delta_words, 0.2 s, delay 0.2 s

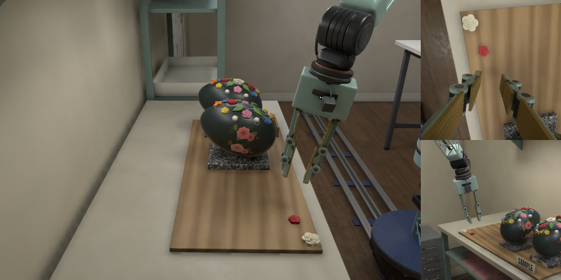R 212 458 796, -18 98 4, -94 -19 29, 40. Base. Camera 1446, 0 43 90, 100 1 0

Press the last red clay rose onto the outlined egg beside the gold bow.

R left 10 down 50 near 51 tipnear 2 cw 2 tipright 10 B500500500
